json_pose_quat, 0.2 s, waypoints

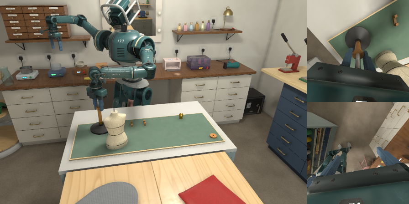R 343 -439 347, 0 0 -100, 0 -100 0, 110. L 532 298 149, 0 0 -100, -17 99 0, 31. Base. Camera 1153 1212 730, -69 -57 -45, -64 77 0
{"right": {"position": [0.343, -0.439, 0.347], "rotation": [0.000, 1.000, 0.000, 0.000], "gripper": 0.110}, "left": {"position": [0.532, 0.298, 0.149], "rotation": [0.001, -0.084, 0.997, 0.000], "gripper": 0.031}, "base": [0.000, 0.000, 0.000]}

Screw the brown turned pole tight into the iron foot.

{"right": {"position": [0.343, -0.439, 0.346]}, "left": {"rotation": [0.000, 0.064, 0.998, 0.002], "gripper": 0.000}}
